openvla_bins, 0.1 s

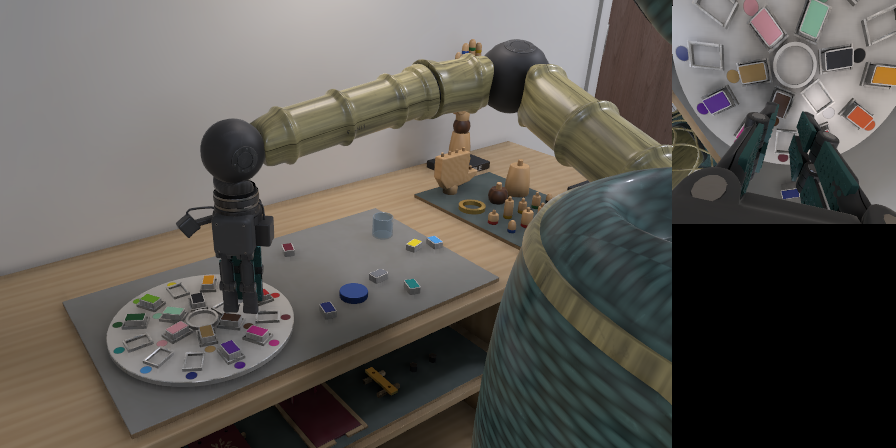R -141 108 938, 0 90 44, 11 -44 89, 25. Camera 578, 0 -90 -44

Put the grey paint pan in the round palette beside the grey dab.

141 124 136 128 117 123 72
